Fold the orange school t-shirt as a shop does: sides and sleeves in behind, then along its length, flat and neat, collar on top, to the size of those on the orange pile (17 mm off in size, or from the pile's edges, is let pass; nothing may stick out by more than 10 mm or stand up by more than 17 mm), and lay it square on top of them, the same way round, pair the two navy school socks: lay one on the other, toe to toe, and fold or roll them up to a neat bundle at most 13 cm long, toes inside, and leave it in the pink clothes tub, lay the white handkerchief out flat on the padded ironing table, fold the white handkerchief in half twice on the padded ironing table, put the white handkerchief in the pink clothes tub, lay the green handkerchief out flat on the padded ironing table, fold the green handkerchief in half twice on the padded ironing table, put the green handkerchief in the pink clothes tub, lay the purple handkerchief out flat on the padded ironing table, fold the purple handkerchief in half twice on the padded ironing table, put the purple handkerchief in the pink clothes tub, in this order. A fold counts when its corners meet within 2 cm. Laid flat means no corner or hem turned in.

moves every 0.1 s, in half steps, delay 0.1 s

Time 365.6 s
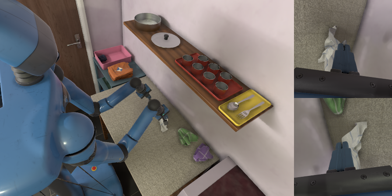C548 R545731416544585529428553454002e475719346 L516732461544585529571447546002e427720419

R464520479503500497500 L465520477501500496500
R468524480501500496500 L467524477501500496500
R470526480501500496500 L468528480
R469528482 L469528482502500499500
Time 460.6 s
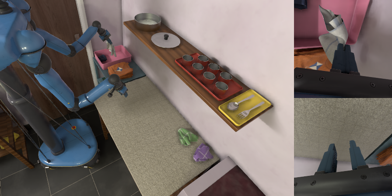C548 R470740472523593530416504554031e390723429 L424724626542587527573450547003e351706555

R500502500 L500500500
R500510500e500512500 L500512500e500512500
R498526500e500528500 L498528500e500528500
R500540500e498538500 L498540500e500540500
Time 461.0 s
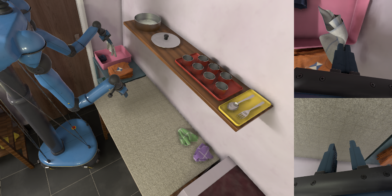C548 R470741471523593530416504554031e390724429 L424725626542587527573450547003e351707555

R500542500e498540500 L500542500e500540500
R500536500e500540500 L500536500e500538500
R500524500e504530501 L500522500e501528502
hold
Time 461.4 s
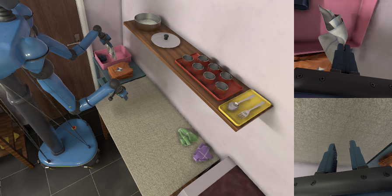C548 R470751472523593530416504554031e390734429 L424735626542587527573450547003e351717555

hold
hold
hold
hold
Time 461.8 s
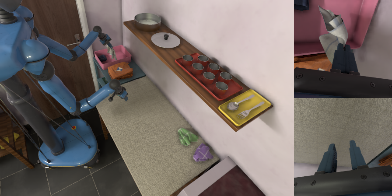C548 R470751472523593530416504554031e391734429 L424735626542587527573450547003e351717555

hold
L517508515500500498500
L532514529
L537514534503500497500
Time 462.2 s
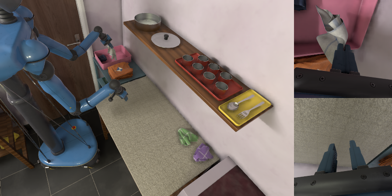C548 R470751471523593530416504554031e391734429 L426737628542586527573450547003e351716556

L536514536
L537514534503500497500
L539512535503500495500
L537512534
